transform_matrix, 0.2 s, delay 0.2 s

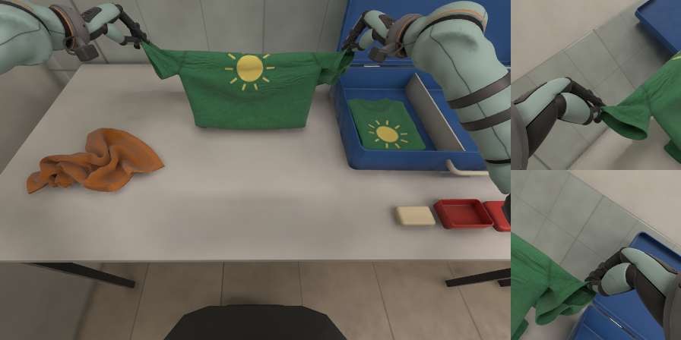R 685 -205 233, 45 32 -83, 86 9 50, 0, tips 11 36 104, 18 39 104, 3 39 106. L 676 244 247, 42 -35 -83, -82 24 -52, 0, tips 12 -45 100, 19 -48 107, 4 -33 99. Base. Head 0 44. Camera 185 0 497, 55 0 -83, 0 -100 0
right matrix: -0.234 0.859 0.455 0.685 0.944 0.090 0.317 -0.205 0.231 0.504 -0.832 0.233; gripper: 0.000; thumb: 0.011 0.036 0.104; index: 0.018 0.039 0.104; middle: 0.003 0.039 0.106
left matrix: -0.386 -0.819 0.425 0.676 -0.904 0.244 -0.350 0.244 0.183 -0.519 -0.835 0.247; gripper: 0.000; thumb: 0.012 -0.045 0.100; index: 0.019 -0.048 0.107; middle: 0.004 -0.033 0.099
base: 0.000 0.000 0.000
head: -0.002 0.769

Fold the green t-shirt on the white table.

right matrix: -0.225 0.896 0.383 0.649 0.946 0.106 0.308 -0.205 0.235 0.431 -0.871 0.192; thumb: 0.017 0.064 0.088; index: 0.014 0.019 0.093; middle: 0.004 0.028 0.099
left matrix: -0.384 -0.861 0.334 0.635 -0.896 0.260 -0.359 0.245 0.222 -0.437 -0.872 0.203; thumb: 0.017 -0.062 0.089; index: 0.016 -0.024 0.095; middle: 0.004 -0.035 0.100
